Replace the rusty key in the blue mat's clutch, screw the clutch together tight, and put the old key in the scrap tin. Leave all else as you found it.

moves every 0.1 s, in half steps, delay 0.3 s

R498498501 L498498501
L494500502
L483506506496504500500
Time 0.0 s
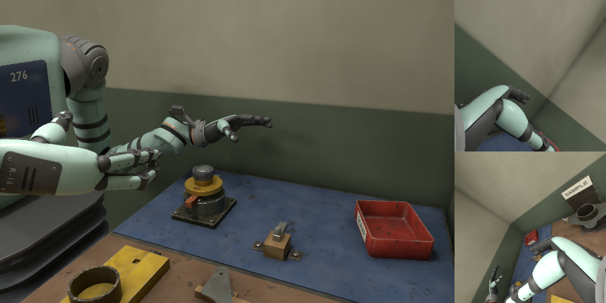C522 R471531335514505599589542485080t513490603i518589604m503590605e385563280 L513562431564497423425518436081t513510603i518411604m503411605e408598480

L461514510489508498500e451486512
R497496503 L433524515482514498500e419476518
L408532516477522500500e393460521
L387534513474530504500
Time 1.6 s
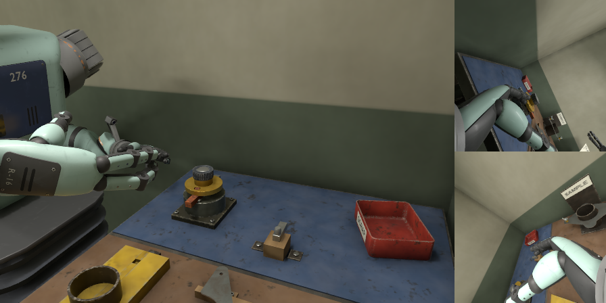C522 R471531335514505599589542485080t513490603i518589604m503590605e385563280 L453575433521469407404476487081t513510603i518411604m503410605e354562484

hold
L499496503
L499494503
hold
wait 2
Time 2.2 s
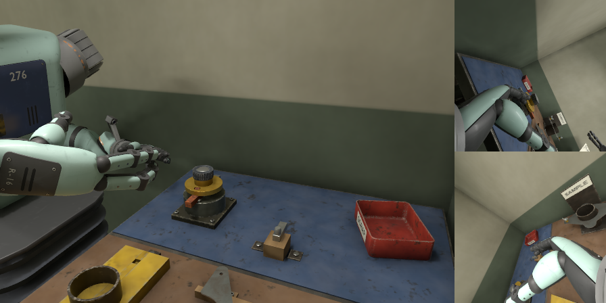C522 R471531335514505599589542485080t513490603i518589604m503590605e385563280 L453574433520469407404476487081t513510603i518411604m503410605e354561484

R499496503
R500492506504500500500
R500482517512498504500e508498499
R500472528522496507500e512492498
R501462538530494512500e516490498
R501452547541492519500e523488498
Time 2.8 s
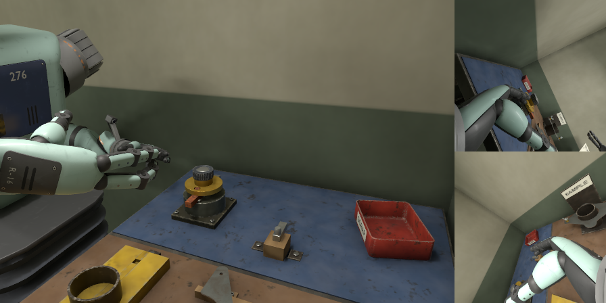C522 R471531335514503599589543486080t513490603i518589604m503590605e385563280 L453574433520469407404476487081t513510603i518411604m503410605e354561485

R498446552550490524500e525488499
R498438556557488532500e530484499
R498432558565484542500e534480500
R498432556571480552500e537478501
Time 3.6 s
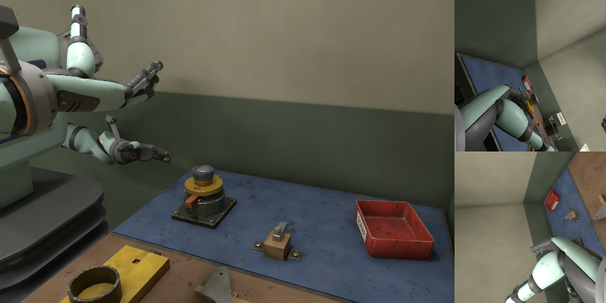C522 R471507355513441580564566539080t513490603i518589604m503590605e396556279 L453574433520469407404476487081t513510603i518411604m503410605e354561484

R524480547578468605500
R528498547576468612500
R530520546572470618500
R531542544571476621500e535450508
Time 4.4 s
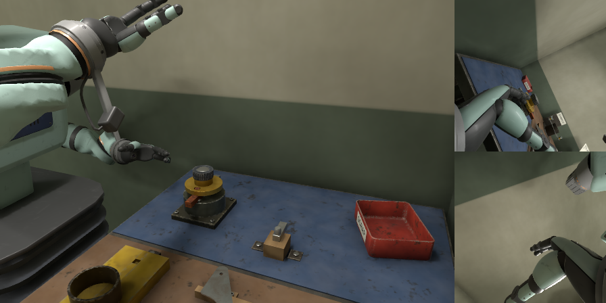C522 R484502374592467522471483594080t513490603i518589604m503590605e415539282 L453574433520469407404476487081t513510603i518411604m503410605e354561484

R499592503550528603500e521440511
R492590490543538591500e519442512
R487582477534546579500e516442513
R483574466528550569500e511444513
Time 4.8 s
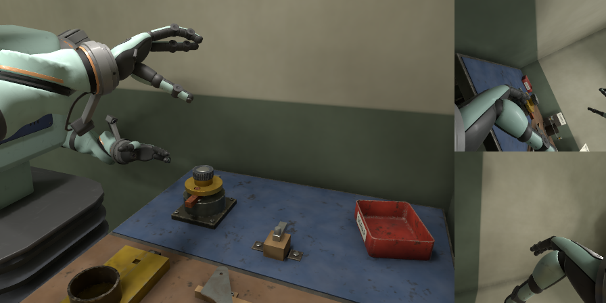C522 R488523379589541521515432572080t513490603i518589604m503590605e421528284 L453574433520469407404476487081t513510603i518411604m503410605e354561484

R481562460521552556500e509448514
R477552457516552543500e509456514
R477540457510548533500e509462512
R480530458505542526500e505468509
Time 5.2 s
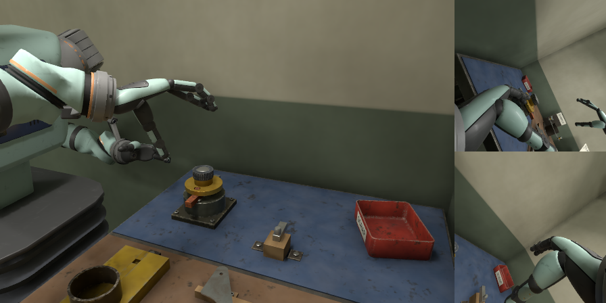C522 R485544374556581515573443537080t513490603i518589604m503590605e424517287 L453574433520469407404476487081t513510603i518411604m503410605e354561484

R483520461503538518500e505468513
R486512469502530512500e502472510
R488506479501520508500
R493504488500512504500
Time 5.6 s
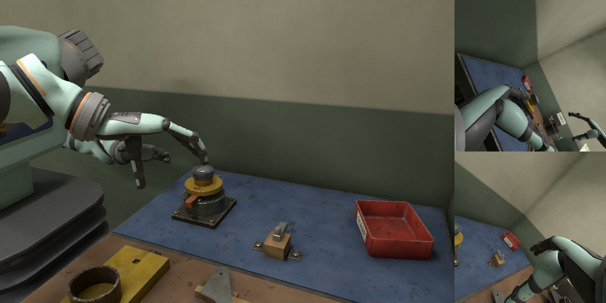C522 R480555364536593507593463502080t513490603i518589604m503590605e426509289 L453574433520469407404476487081t513510603i518411604m503410605e354561485

R498500494499506503500
hold
hold
hold
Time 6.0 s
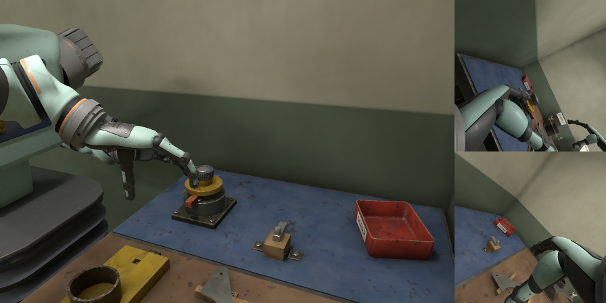C522 R477558359531595502594469486080t513490603i518589604m503590605e426505290 L453574433520469407404476487081t513510603i518411604m503410605e354561484

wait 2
R496494501
hold
R496494501
hold
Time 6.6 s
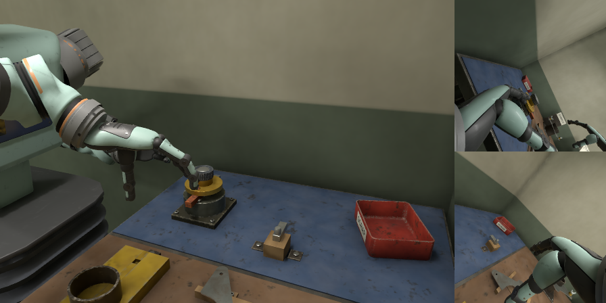C522 R478558359530595502594470485080t513490603i518589604m503590605e426505290 L453574433520469407404476487081t513510603i518411604m503410605e354561484

hold
hold
B500500505
B500499515
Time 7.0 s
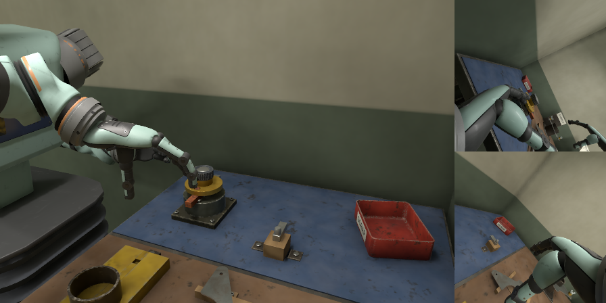C522 R477557359530595502594470485080t513490603i518589604m503590605e426504291 L453574433520469407404476487081t513510603i518411604m503410605e354561484

B500498529
B501497542
B501496553
B501496562
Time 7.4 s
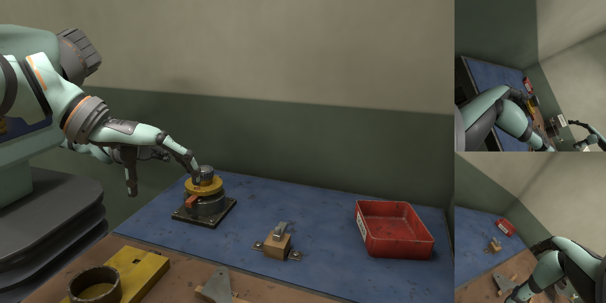C522 R479557362530595503595470488080t513490603i518589604m503590605e428504291 L452574435523469408404476484081t513510603i518411604m503410605e352561484

B501495568
B501495572
B501495574
B502495572
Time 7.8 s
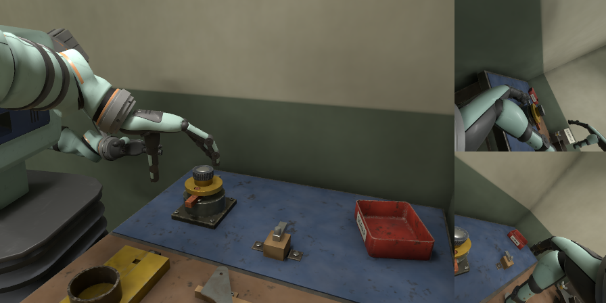C522 R484557377529595508595470505080t513490603i518589604m503590605e445504298 L446574445539469413408476468081t513510603i518411604m503410605e340561477

B502495567
B501496560
B500497551
B500498539
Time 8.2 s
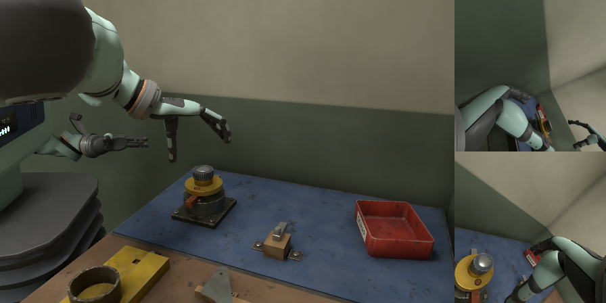C522 R488557398527595514592470526080t513490603i518589604m503590605e467504313 L436574456557469424418476449081t513510603i518411604m503410605e326561463

B501498527
B501499513
hold
hold
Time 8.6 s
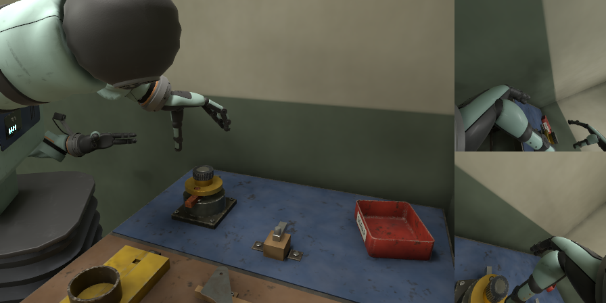C522 R488557412525595518587470538080t513490603i518589604m503590605e481504326 L428574461567469433426476437081t513510603i518411604m503410605e317561452

hold
hold
hold
hold
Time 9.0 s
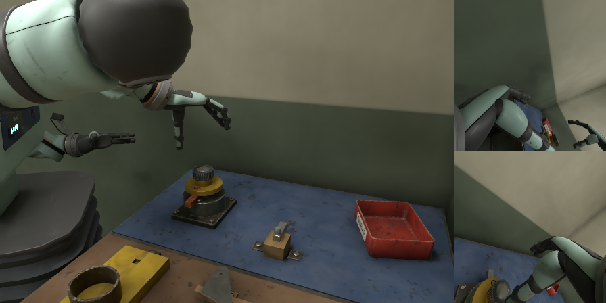C522 R488557413524595518587470539080t513490603i518589604m503590605e483504328 L428574462568469433427475436081t513510603i518411604m503410605e316561450

Ri501500500m501500500
Ri502500500
Rm502500500
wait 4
R497504499497502503500t500503501i500493501m500496500
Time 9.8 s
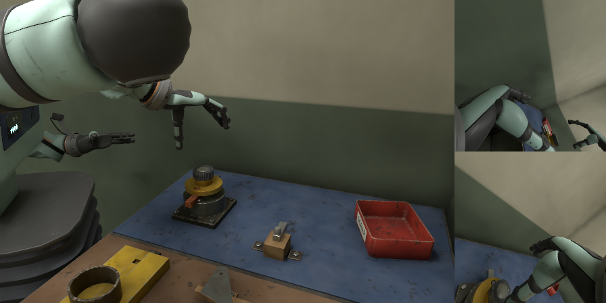C522 R488557413524595518587470539080t513490603i520589604m505590605e483504328 L427574462568469433427476437081t513510603i518411604m503410605e316561451

R497512499495504508500t500509501i500488501m500490500
R500520500492508512500t500511501i500486501m500488500
R500528500489512517500t500512500i500488500m500488500
R499536498488514519500t500511500i500496500m500488500
R499540498487514522500t500504500i500496500m500495500
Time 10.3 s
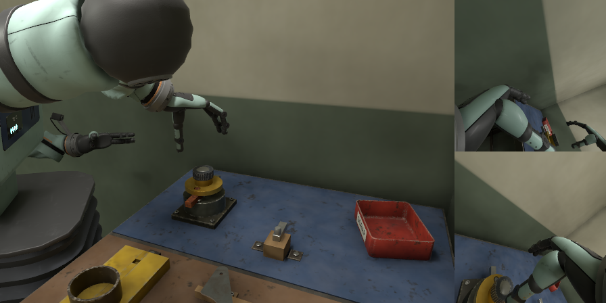C522 R488559413521597515589475538074t513495605i520580605m505583605e483504329 L427574462568469433427476437081t513510603i518411604m503410605e316561451

R499534498488512519500t500506500i500497500m500495500
R499528498491510516500t500507500
R499522498493506511500t500501500i500499500
R499518498496504506500t500502500i500498500m500498500
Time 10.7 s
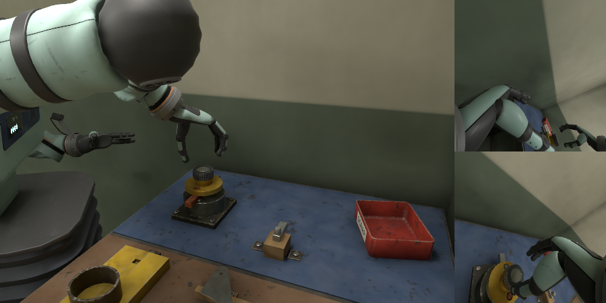C522 R488568412507600504595492530053t513506605i520572606m505572605e484506334 L427574462568469433427476437081t513510603i518411604m503410605e316561451

R497516499t500510499i500493499m500494499
R497514499t500504500i500496500m500495500
R497508499t500504500i500495500m500495500
R499502498t500498500i500496500m500496500
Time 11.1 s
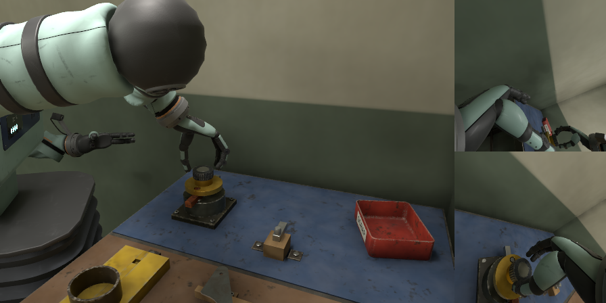C522 R488574412499600500597501526047t513509605i520569606m505569605e485508337 L427574462568469433427476437081t513510603i518411604m503410605e316561451

Rt501510498m500496499
R497498499t501519496i500492499m500493498
Rt502525494i499490498m500492497
Rm500491497
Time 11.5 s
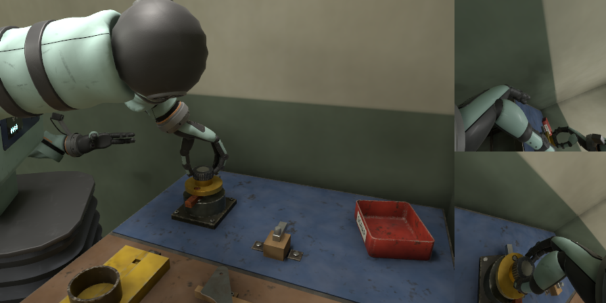C522 R488576412500600500597500526038t513513605i520564605m505564605e485510337 L427574462568469433427476437081t513510603i518411604m503410605e316561451

R500498500500492500500t502525493i499487497m500489497
R500498500500458500500
R498498501500422500500
R497498499500404500500t502523494i499489498m500490498
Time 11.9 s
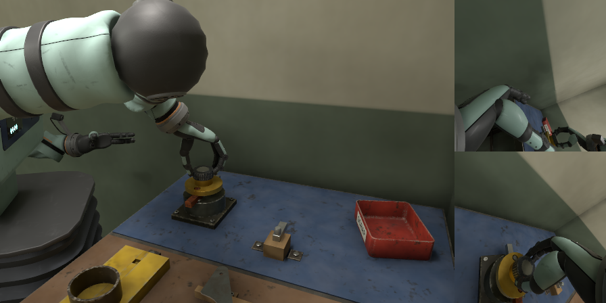C522 R488576412500600500596500527034t513516604i520563605m505563605e485510337 L427574462568469433427476437081t513510603i518411604m503410605e316561451

R497498499502398499500t502521495i499490498m500491498e481512432
R497498499503398501500t502518496i498490498m499492498
R497498499500398500500t502516497i498491499
R498498501502400499500t502515497i499491499m500493498
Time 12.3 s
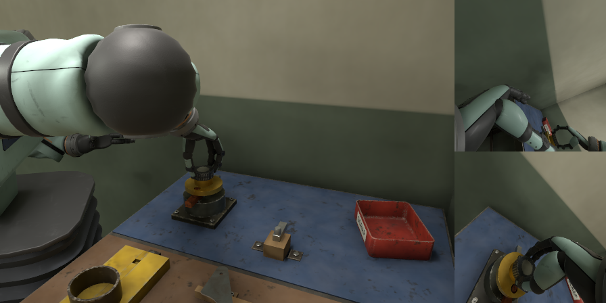C522 R488576412499600499566501575034t512516604i521563605m506563605e483515324 L427574462568469433427476437081t513510603i518411604m503410605e316561451

R500498500503402501500t501514497
R500498500501400502500
R498498501501398502500t500515497
R496498501503398501500t500516496i499490498m500492498
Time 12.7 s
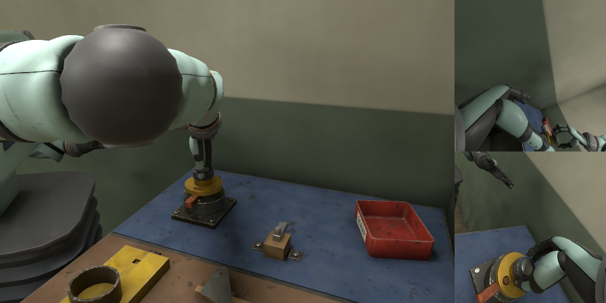C522 R488576412500600499497501600035t514516604i520564605m505563605e481515318 L427574462568469433427476437081t513510603i518411604m503410605e316561451

R496498500502406499500t500513498i499492499m500494499
R496498500500438500500t500504500i500497500m500498500
R497498499500480500500t501500500i500501500m500501500
R497498499500538500500t500499500i500502500m500502500
